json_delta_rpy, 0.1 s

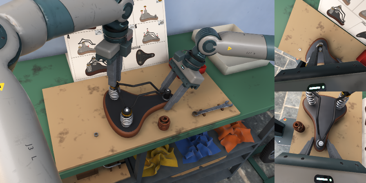R 579 -141 33, 0 42 -91, 100 0 0, 55. L 640 27 130, 0 0 -100, 64 -76 0, 20. Base. Camera 109 207 676, 61 -31 -73, -38 -92 8

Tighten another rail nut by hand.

{"right": {"grip": 0.35}, "left": {"position": {"x": 0.8, "y": -0.2, "z": -0.4}, "rotation": {"roll": -0.4, "pitch": 0.0, "yaw": 12.0}}}
